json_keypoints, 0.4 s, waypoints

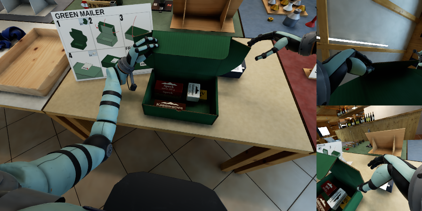R 615 -225 229, -15 81 -57, 98 18 0, 63, tips 13 2 105, 18 77 106, 4 77 106. L 561 112 242, 49 -86 12, 22 -1 -98, 0, tips 15 -40 103, 18 -49 106, 2 -54 108. Base. Head 11 50. Camera 138 13 558, 52 12 -85, 19 -98 -3
{"right": {"points": [633.0, -321.4, 297.5, 574.5, -232.1, 228.8, 656.1, -217.3, 228.7], "thumb": [12.7, 1.5, 104.8], "index": [17.9, 76.8, 105.6], "middle": [3.8, 77.3, 105.5]}, "left": {"points": [502.1, 215.7, 227.9, 563.3, 112.0, 232.4, 558.9, 112.3, 251.9], "thumb": [14.9, -39.6, 102.6], "index": [17.8, -49.1, 106.3], "middle": [1.8, -53.9, 107.8]}, "base": [0.0, 0.0, 0.000], "head": [0.190, 0.872]}

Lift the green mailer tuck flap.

{"right": {"points": [635.9, -320.3, 296.3, 576.5, -231.9, 227.0, 658.7, -216.5, 226.6], "thumb": [12.6, 1.8, 104.8], "index": [17.9, 77.5, 105.5], "middle": [3.8, 77.5, 105.6]}, "left": {"points": [510.2, 215.7, 215.8, 570.6, 111.7, 221.1, 565.6, 111.7, 240.4], "thumb": [20.1, -66.4, 84.7], "index": [15.7, -26.5, 95.6], "middle": [3.7, -32.9, 98.4]}, "base": [-0.2, 0.3, -0.001]}
